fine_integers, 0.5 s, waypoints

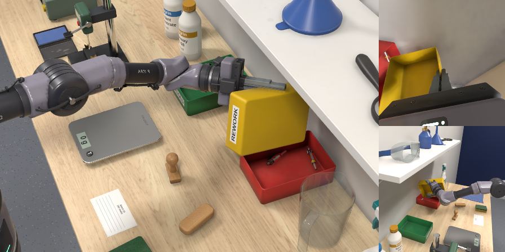R 635 557 235, 100 6 3, -5 38 92, 3. Camera 866 -547 1231, -28 65 -71, 93 36 -3
63452,55680,23522,8614,13747,9768,276

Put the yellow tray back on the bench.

62116,56421,23431,14945,14498,10888,0
